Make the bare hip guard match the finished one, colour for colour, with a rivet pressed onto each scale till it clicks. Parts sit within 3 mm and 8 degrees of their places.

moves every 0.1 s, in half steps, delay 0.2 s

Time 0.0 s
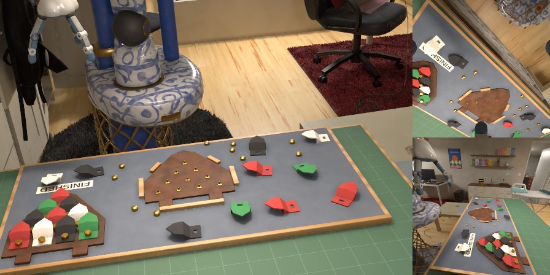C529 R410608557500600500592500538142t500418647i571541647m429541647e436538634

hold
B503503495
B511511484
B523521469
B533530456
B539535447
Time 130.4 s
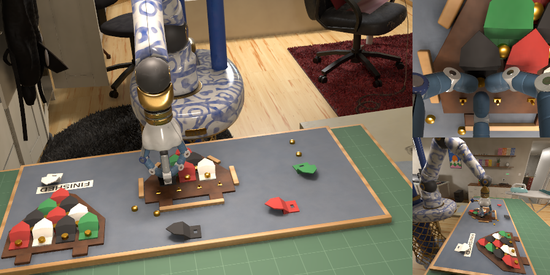C529 R466670509500600501592500461009t500488633i511506633m489507633e463554569

R500520500i499500499m504498500
R500520500500500500500t500504501m504498501
Ri499500500
R500506500i499500500
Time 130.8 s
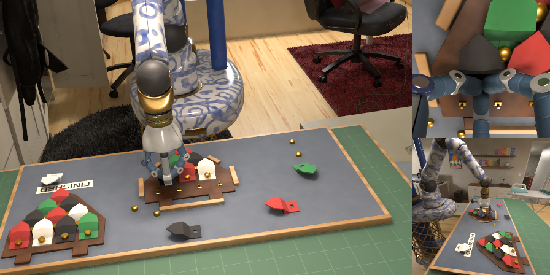C529 R466672509500600500592500461001t500494631i509505633m492504632e463554568

R504496501i499500500
R522490503t500502498i495497496m504497497
R542488507t500504497i493496496m506497495
R553492507t500505496i493496496m507496494
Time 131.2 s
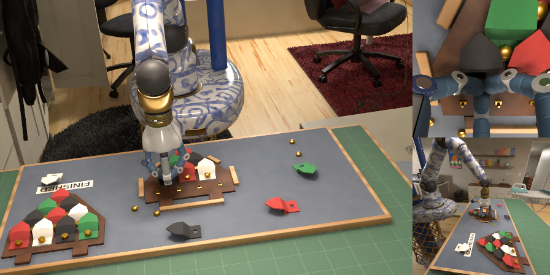C529 R466671509500600500592500461001t500494633i509506633m493504634e463554569

R551502506t500506497i494496496m507495495
R533510504t500506496i493496495m508495494
R513518502t500506496i493495495m508494493
R502520499t500507495i492495494m509494492
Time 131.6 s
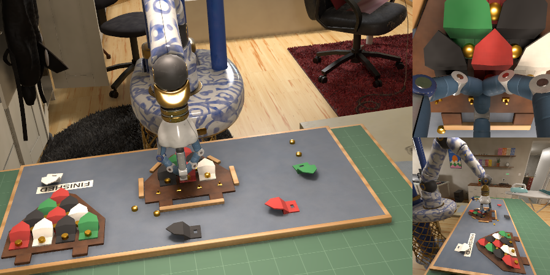C529 R476671510500600500592500461000t500495632i507505632m494505633e467554569

R500520500i492494494
R501520502t500508496i491494494m510493493
R501516502t500508496i491494494m511493493
R501506502i490493493m511492492
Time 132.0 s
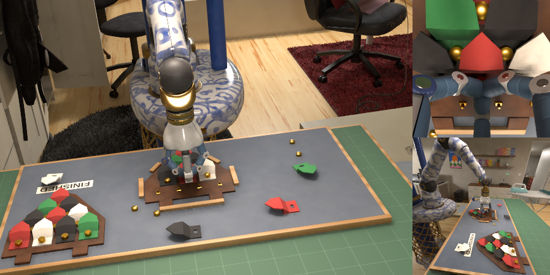C529 R477672510500600500592500461000t500495630i506505630m494505631e468554569

R503494503t500509496m512492492
R523488505t500509495i489493492m512492491
R542486505t500510493i488492490m513491489
R553492505m514491488
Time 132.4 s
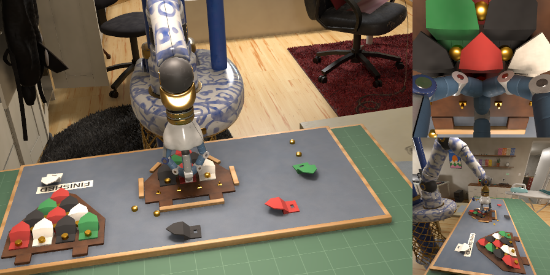C529 R478671510500600500592500461000t500495632i506505631m494505632e468554570

R551500506t500511492i487491488m514491487
R533510504m515490487
R513518502t500512491i486491487m515490486
R500520500i485490487m516489485
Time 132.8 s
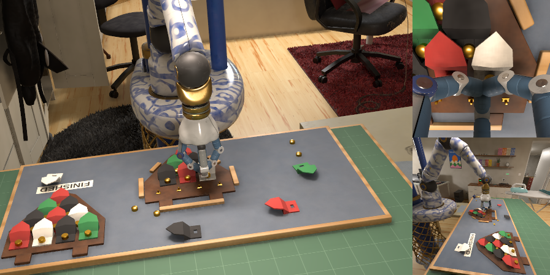C529 R488670512500600500592500461000t500496632i506505631m494505632e472554570

R498520501t500512491i485490486
R500520500t500513491i484490486m517489485
R500516500t500513490i484490485m517489484
R500506500t500514490i483489485m518488484
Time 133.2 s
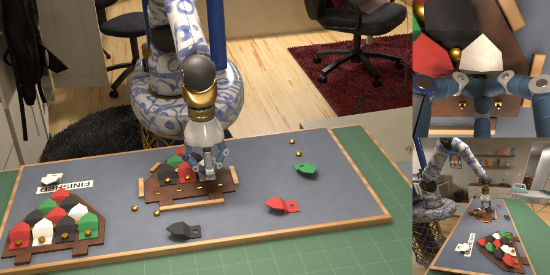C529 R489672512500600500592500461000t500496631i506505631m494505631e473554569

R500494500i483489484m518488483
R498486501t500515489i482489483m519488482
R496478499t500515488i482488482m519487481
R481472494i481488481m520487480
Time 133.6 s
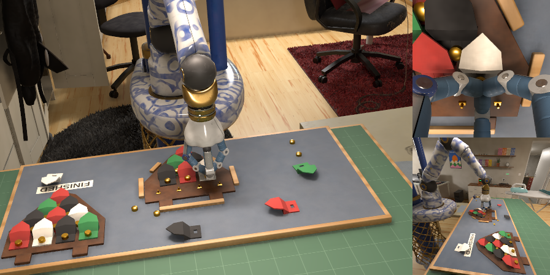C529 R489671512500600500592500461000t500496631i506505631m494505632e472554569

R464468489t500516487m520487479
R456464488i480487479m521486478
R456464488t500516486
R467474490t500517486i479487478m522486477
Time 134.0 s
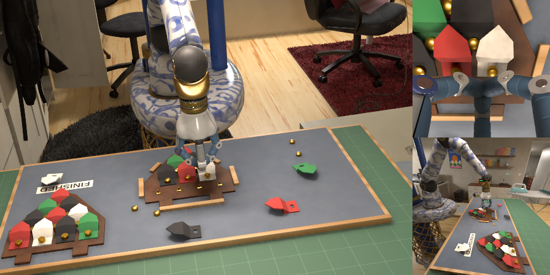C529 R483664510500600500592500461000t500496631i506505631m495505632e469551572

R479484494t500516487i480487480m521487479
R489492498t500512490i485491485m516490484
Rt500508493i490493490m512493489
Rt500503496i495497495m506496494
